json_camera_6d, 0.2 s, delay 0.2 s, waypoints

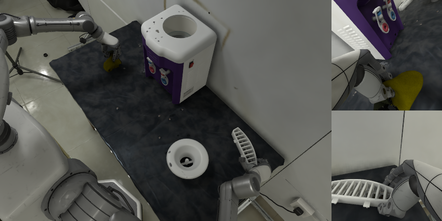R 378 229 1106, -7 -6 100, 99 -9 7, 40, tips 14 21 134, 25 79 136, 6 77 135, -11 74 131. L -274 -274 1324, -2 57 82, -100 -8 3, 9, tips 15 -29 135, 26 -54 136, 9 -55 137, -11 -53 133. Base. Camera 1088, 1 -52 -85
{"right": {"position": [0.378, 0.229, 1.106], "rotation": [-0.086, -0.994, -0.071, 0.994, -0.091, 0.067], "gripper": 0.040, "thumb": [0.014, 0.021, 0.134], "index": [0.025, 0.079, 0.136], "middle": [0.006, 0.077, 0.135], "ring": [-0.011, 0.074, 0.131]}, "left": {"position": [-0.274, -0.274, 1.324], "rotation": [-0.085, 0.814, -0.574, -0.996, -0.083, 0.028], "gripper": 0.009, "thumb": [0.015, -0.029, 0.135], "index": [0.026, -0.054, 0.136], "middle": [0.009, -0.055, 0.137], "ring": [-0.011, -0.053, 0.133]}, "base": [0.000, 0.000, 0.000]}

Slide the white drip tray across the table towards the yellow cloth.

{"right": {"position": [0.379, 0.230, 1.107], "rotation": [-0.085, -0.994, -0.064, 0.994, -0.089, 0.070], "gripper": 0.024, "thumb": [0.015, 0.036, 0.131], "index": [0.024, 0.068, 0.134], "middle": [0.006, 0.071, 0.134], "ring": [-0.011, 0.072, 0.131]}, "left": {"position": [-0.264, -0.245, 1.295], "rotation": [-0.005, 0.781, -0.625, -0.999, -0.025, -0.023], "gripper": 0.000, "thumb": [0.021, -0.073, 0.118], "index": [0.019, -0.032, 0.125], "middle": [0.005, -0.041, 0.129], "ring": [-0.011, -0.052, 0.132]}, "base": [0.000, 0.001, 0.000]}
